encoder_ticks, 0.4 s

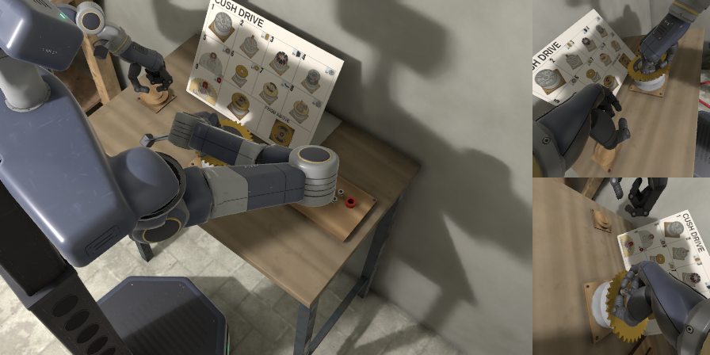R joints 20 76 -112 115 29 -63 58, 365 40 100, 16 -11 -98, 61 80 1, 7, tips 18 31 106, 19 64 108, 7 43 74, -10 40 66, -21 39 59. L joints 89 85 -107 116 103 -43 -17, 360 228 151, -16 -21 -97, -79 62 -1, 6, tips 18 -31 106, 18 -62 108, 6 -43 74, -10 -40 66, -21 -39 60. Torso joints 661. Base. Camera -116 -685 1226, 39 40 -83, 72 -70 0
2271,2907,777,3359,2372,1333,2712,7,18,31,106,19,64,108,7,43,74,-10,40,66,-21,39,59,3062,3017,826,3371,3224,1557,1851,6,18,-31,106,18,-62,108,6,-43,74,-10,-40,66,-21,-39,60,661,0,0,2048

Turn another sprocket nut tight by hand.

2215,2908,802,3304,2394,1322,2707,6,19,31,106,18,62,107,7,44,73,-10,40,66,-21,40,59,3064,3015,825,3370,3225,1556,1846,6,18,-31,107,18,-62,108,6,-43,74,-10,-40,66,-21,-39,60,662,0,0,2047
